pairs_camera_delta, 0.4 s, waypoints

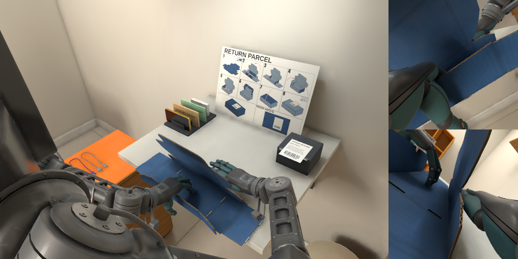R 119 207 928, -19 50 84, -66 -70 27, 26, tips 46 107 73, 27 143 97, 4 153 102, -18 145 98. L -40 233 895, 34 55 76, -58 76 -30, 73, tips 15 -3 125, 21 -89 125, 4 -92 126, -12 -91 122. Base. Camera 1525, -8 -81 -58

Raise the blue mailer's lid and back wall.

R: position x=-2 y=+5 z=-3 rotation rx=+0.7 ry=-0.2 rz=-0.6 grip=+5 thumb thumb_x=+16 thumb_y=-5 thumb_z=-1 index index_x=+0 index_y=+0 index_z=+0 middle middle_x=+0 middle_y=+0 middle_z=+0 ring ring_x=+0 ring_y=+0 ring_z=+0 | L: position x=-1 y=+16 z=+10 rotation rx=-2.8 ry=-1.0 rz=+2.6 grip=-14 thumb thumb_x=+0 thumb_y=+0 thumb_z=+0 index index_x=+0 index_y=+1 index_z=+0 middle middle_x=+2 middle_y=+7 middle_z=+3 ring ring_x=+0 ring_y=-1 ring_z=+0 | base forward=+0 left=+0 turn_left=+0.0
